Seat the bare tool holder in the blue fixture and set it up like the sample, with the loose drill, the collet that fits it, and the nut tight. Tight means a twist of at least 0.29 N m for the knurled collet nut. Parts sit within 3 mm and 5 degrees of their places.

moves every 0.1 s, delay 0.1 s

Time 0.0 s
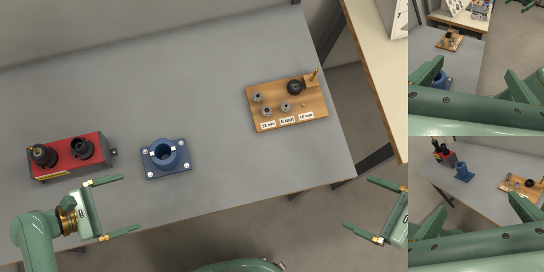C575 R584769282426548548553498585110e621715190 L455773282589533531532502405110e434723207

hold
B501499505
B502498518
B503496535
B505495550
B507493560
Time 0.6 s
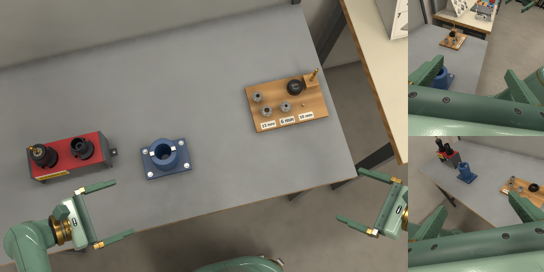C575 R577769289422548540545498589110e622715201 L448773277586533540541502409110e435723200

B507493565
B507493565
B506494558
B505495546
B503496531
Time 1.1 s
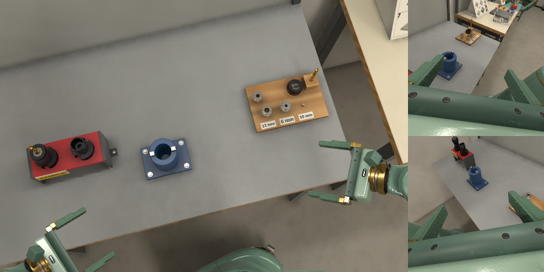C575 R558769303415548522524498597110e622715226 L436773263575533557560502420110e440723185

B501498514
hold
hold
hold
hold
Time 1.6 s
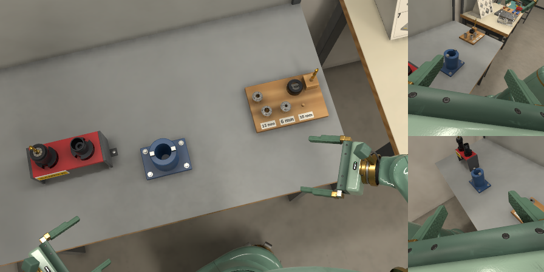C575 R556769304415548520522498598110e622715229 L435773261574533559562502422110e441723183

hold
hold
L500503499499500502500
L499506499498500504500
L498510499497501506500
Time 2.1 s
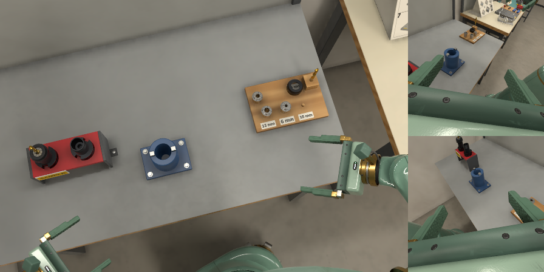C575 R556769304415548520522498597110e622715229 L434774261573535559562502422110e441723183

L496513499497501508500
L495516498496502510500
L493518497495502513500e496498497
L491521496495502516500e496498495
L488523495495503518500e497499496
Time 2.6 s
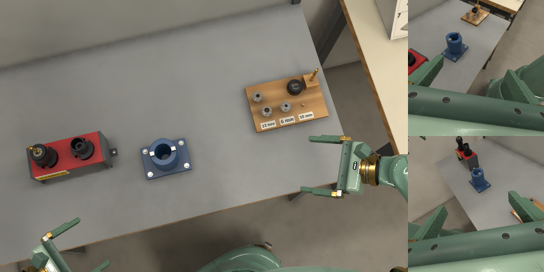C575 R556769304415548520522498597110e622715229 L432782260567552553558508419110e440723183

L484524495495504520500e497499497
L481524495495504523500e497499497
L477524495495506526500e497498496
L472522495496508529500e497498496
L468518496498509531500e497499495
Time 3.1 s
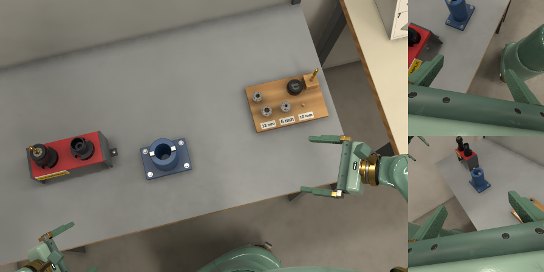C575 R556769304415548520522498597110e622715229 L422795257543580542543523413110e438722182

L465514498499511533500e497498494
L463509501500514534500e496498495
L462502505502517536500e496498495
L463496510503520538500e496498494
L467488516504522538500e496497494
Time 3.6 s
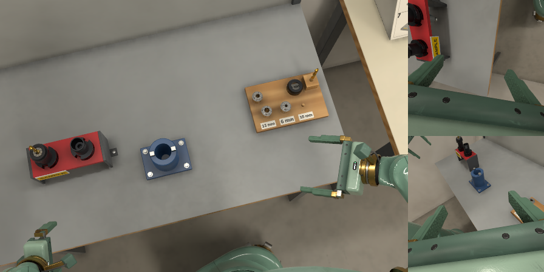C575 R556769304415548520522498597110e622715229 L400800259492592539491539408110e435720179

L474481522505525538500e496497494
L482474527506529539500e496497494
L491470530506532539500e497498495
L500469532505534538500e497498496
L506469532504535538500e497498499
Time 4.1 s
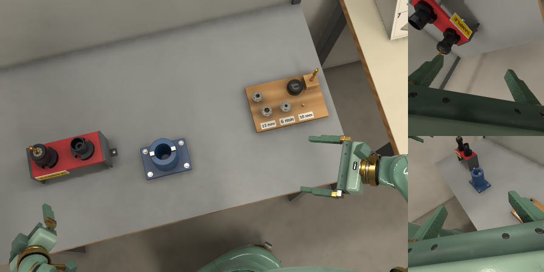C575 R556769304415548520522498598110e622715229 L392787273463568563424516437110e432719177

L511469532502535539500e497498501
L515471530500534541500e497498504
L518475528498533541500
L522478525497533541500
L525481523496533541500
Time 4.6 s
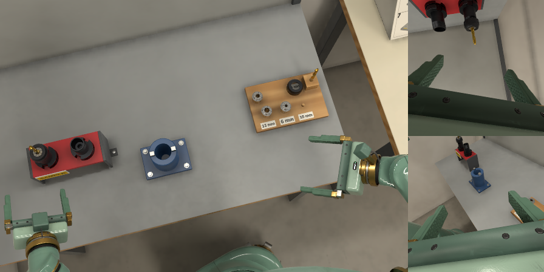C575 R556769304415548520522498597110e622715229 L401773289471543586414449496110e430717179

L527486519495532541500
L528491516495531541500
L529496512495531540500
L529501509495530538500
L526506505494529537500e496498506
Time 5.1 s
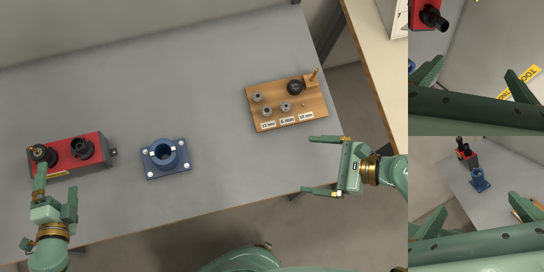C575 R556769304415548520522498597110e622715229 L416769297495538593484408536110e428716183

L523509501493527536500e497498505
L519511498493526535500e497497505
L516513496493525533500e497497505
L512515495493524532500e497498505
L508515494493522530500e497498505
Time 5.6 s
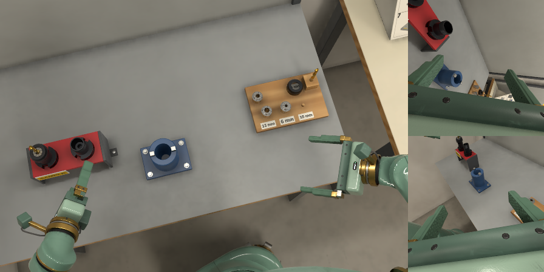C575 R556769304415548520522498597110e622715229 L426776296511551585559428536110e427715185

L504514493493520528500e497497505
L500514493493519526500e497497504
L498513493494517524500e497498504
L497511493494515522500e498498503
L495509494495513520500e498498503
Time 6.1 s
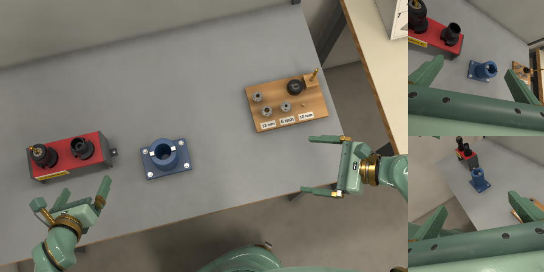C575 R556769304415548520522498597110e622715229 L426783293510566574594469515110e425714188

L494508495495512517500e498498503
L494507495496510515500
L494505496496508512500
L495503497497506510500
L496502497498504507500
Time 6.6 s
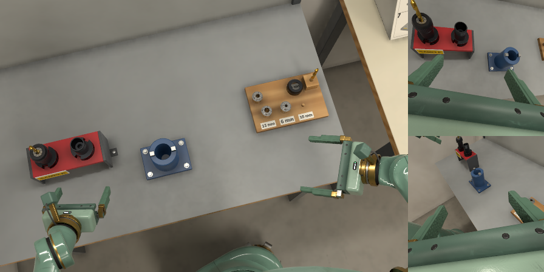C575 R556769304415548520522498597110e622715229 L423786291505573568600494499110e425713189

L498502498499503504500
hold
hold
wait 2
R500500501501499499500
R500502504503499497500
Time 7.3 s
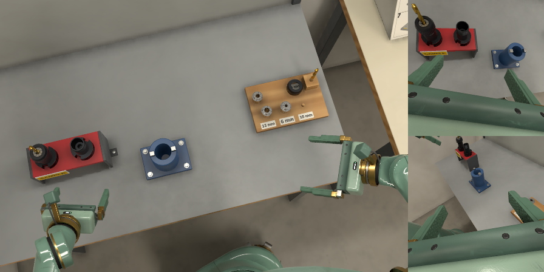C575 R556769304415549520522497598110e622715229 L422787290503574567600500496110e424713189

R499504507506498495500
R499505510509497493500e500501507
R499506514511496491500e501501510
R500506518514495489500e500501512
R500506522517494487500e500501513
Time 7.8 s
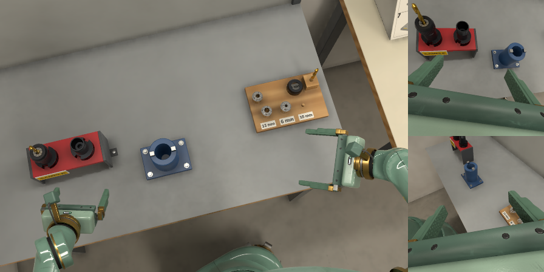C575 R556772311421557524513477596110e622716233 L422787290503574567600499496110e424713189

R500504526520494486500e499501515
R501502531522493484500e499501517
R501499535525491482500e499501519
R500494539528490481500e499501521
R500489543531489480500e499500521
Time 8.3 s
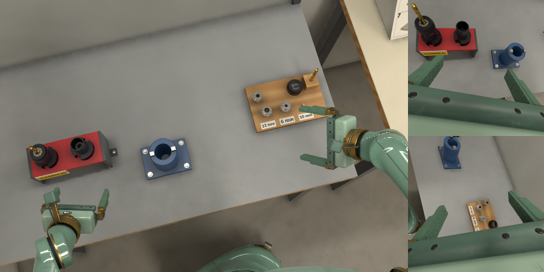C575 R556773326434565538490442581110e621717241 L422787290503574567600499496110e424712189

R498482545534488479500e499499523
R496475547537487478500e498498523
R493466548540485477500e498497524
R489458546542484475500e498495525
R485452542543484475500e498494525
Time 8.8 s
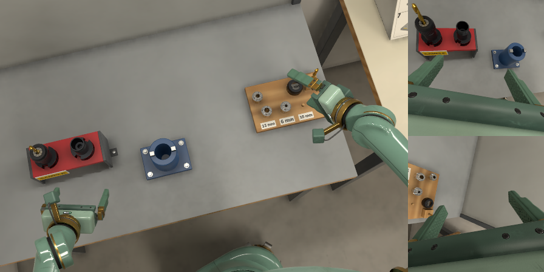C575 R553758354447552567440421514110e621715257 L422787290503574567600499496110e424712189

R481445538545482474500e498493526
R476442531547481473500e498492526
R472440522548480473500e498490525
R468441512548480473500e499489524
R466444503549479472500
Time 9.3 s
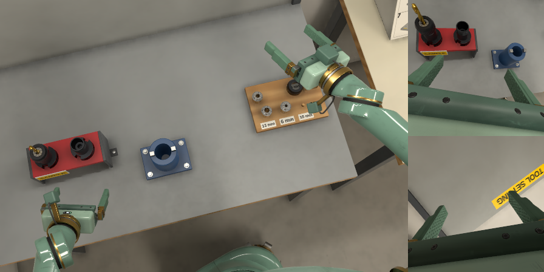C575 R539727369438515577422483440110e620710271 L422787290503574567600499496110e424712189

R465450494549479471500
R466458488548479470500
R468468482547479470500e501483522
R472478479546479470500e501484519
R477489478544479470500e501483518
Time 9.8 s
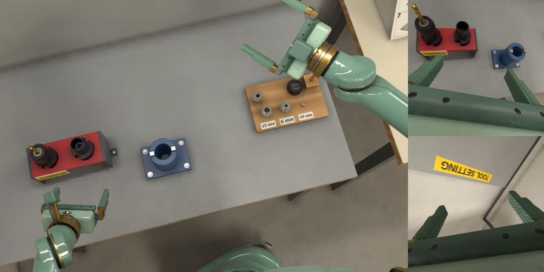C575 R522707363416498554460570440110e620703282 L422787290503574567600499496110e424713189

R483498479543479469500e502482517
R490507482541480469500e502482515
R497514486538481469500e502482514
R504517492535482470500e503482512
R510519497533484470500e503483511
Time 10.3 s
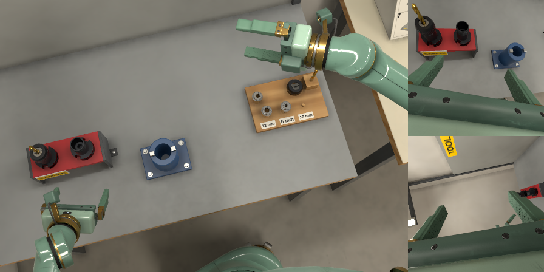C575 R516711353406525525529594515110e621692291 L422787290503574567600499496110e424712189

R516520502530485471500e503483510
R520519507527486472500e503484508
R524517511525488473500e503485507
R526515513522490475500e504486506
R526512514519492477500e503488505
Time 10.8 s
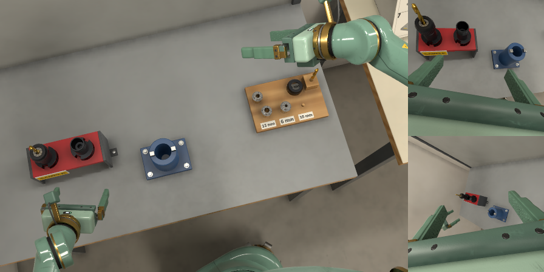C575 R527721358423559525558549564110e623684295 L422787290503574567600499496110e424713189

R526508515517493479500e503489504
R524505514514494481500e502490503
R522504513512495483500
R520502512510496486500
R516501509508498489500
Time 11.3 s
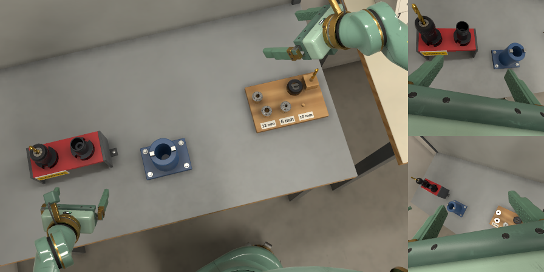C575 R540724365442574535561510579110e625679297 L422787290503574567600499496110e424712189

R512500507505499492500
R508500504503499495500
R504500502
R501500500501500499500
hold
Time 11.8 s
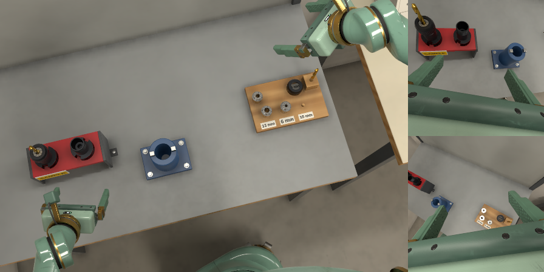C575 R544724367448577538560500580110e625677297 L422787290503574567600499496110e424712189

hold
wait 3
R500501499
R500502499e499505500 Le501504498
R500503500e499507500 L500499499
R500504500e500506500
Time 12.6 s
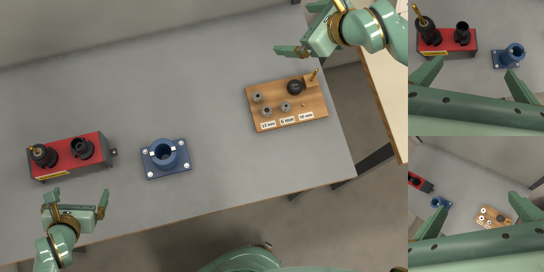C575 R543725367449577539560500580110e625678297 L422787290503574567600500496110e424713189

R500504500e500506500
R500506500e500507500 L500499500500500501500e498505498
R500508500e500508500 Le497506498
R500509499e500509500 Le496507497
R500510499e500511500 Le496509497
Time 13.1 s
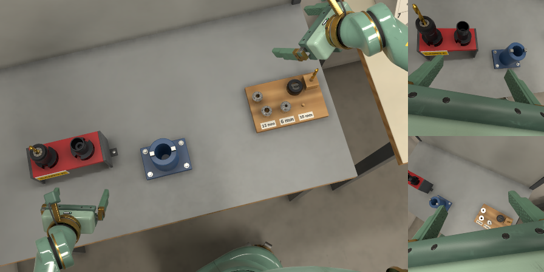C575 R543729367449577539560500580110e625683297 L422787290503574567600500496110e423717187

R500511500e500512500 L499499500e496509496
R500512500e500513500 Le495509496
R500513500e500514500 Le495510497
R501514500e500515500 Le494511496
R501515499e500515500 Le494511496
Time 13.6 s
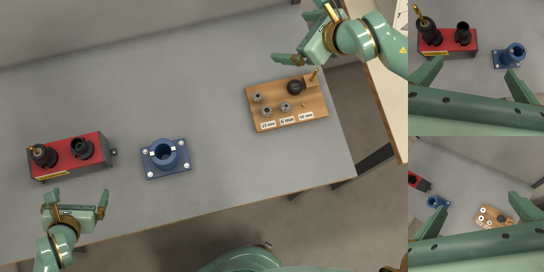C575 R543735367449577539560500580110e625688297 L422787290503574567600500496110e421721185

R500516499e500516500 Le494511497
R500517500e500517500 Le494512497
R500518500e500519500 Le493513497
R500519500e500519500 L501499500e493513497
R500520499e500520500 Le493513497
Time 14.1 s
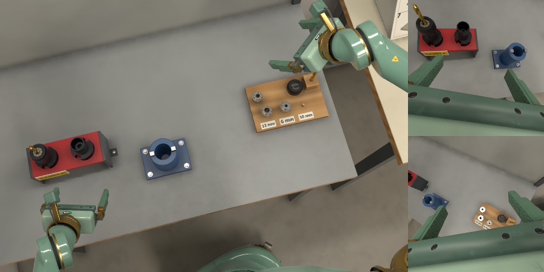C575 R543745367449577539560500580110e625700297 L422787290502574567600500496110e417729183

R500519499e500520500 Le493513498
R500520499e500520500 Le493513498
R500521500e500520500 Le493512498
R500522500e499521500 Le493512499
R500523500e500521500 Le493512499
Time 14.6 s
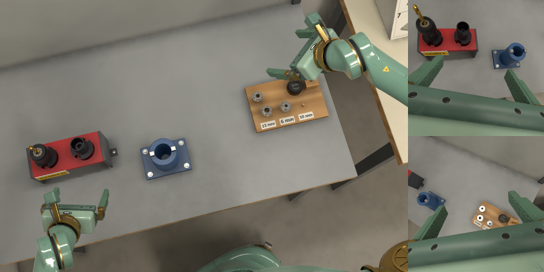C575 R543756367449577539560500580110e625709297 L422787290502574567600500496110e414734182

R501523500e500521500 Le493513499
R501521500e500521500 L500499499e493513499
R500521499e500521500 Le493512500
R500520499e500520501 Le493512501
R500520500e500520501 Le493513501
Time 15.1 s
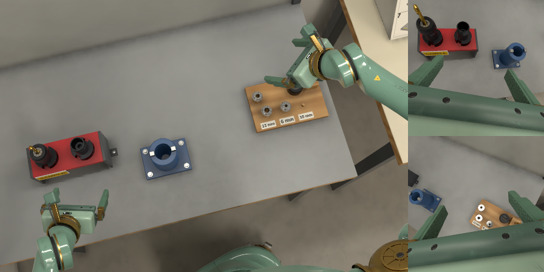C575 R543769367449577539560500580110e625722297 L422787290502574567600500496110e409742182

R500521500e500521501 Le493513501
R500521499e500521501 Le493513502
R500521499e500521501 Le493513502
R500521500e500521501 Le494513502
R500520500e500520501 Le494513502
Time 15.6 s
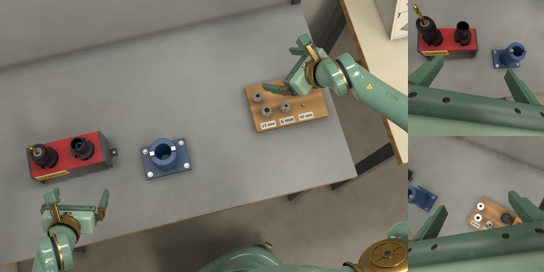C575 R543781367449577539560500580110e625734298 L422787290502574567600500496110e406749182

R500519500e500520501 Le494512503
R500519500e500519501 L501500499e494512503
R500520499e501519501 Le494512503
R500520499e501519501 Le494512504
R501519500e501519501 Le494512504
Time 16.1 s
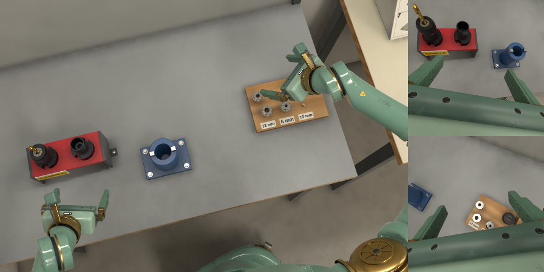C575 R543792367449577539560500580110e626744298 L422787290502574567600500496110e402756184

R501520500499500500500e500520501 Le494512504
R500520500e500520502 Le494512505
R500520500e501520502 Le494513505
R500519500e501519501 Le494513505
R500519499e501518501 L500500500e494512505
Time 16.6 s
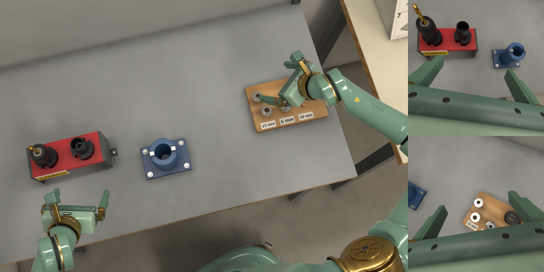C575 R544802367449577538560500580110e626753299 L422787290503574567600500496110e400761185

R500518499e501518501 Le494512505
R500517500e501518502 Le494512506
R500517500e502517502 Le494512506
R500516500e502516501 L500500500e495511506
R500514500e501514501 Le496510505
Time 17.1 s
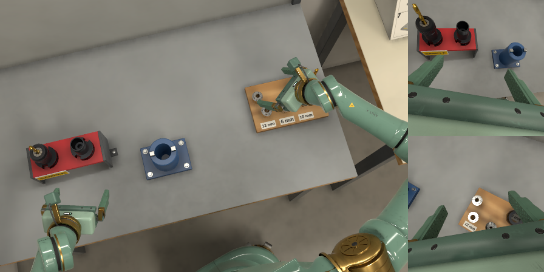C575 R543812367449577538560500580110e627764300 L422787290503574567600500496110e396769189

R500513499e501513501 Le496508505
R500513499e501512501 Le496507504
R500512500e501511501 Le497507504
R500511500e501510501 Le497507504
R500510499e501509501 L501501499e497506504
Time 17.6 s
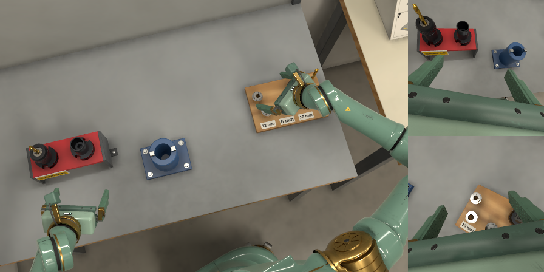C575 R543819367449577538560500580110e627770300 L422787290503574567600500496110e394773191

R500508499e501508500 Le498505503
R500507500e501506500 Le499505503
R500506500e501505500
R501505500e501505500
R500504499
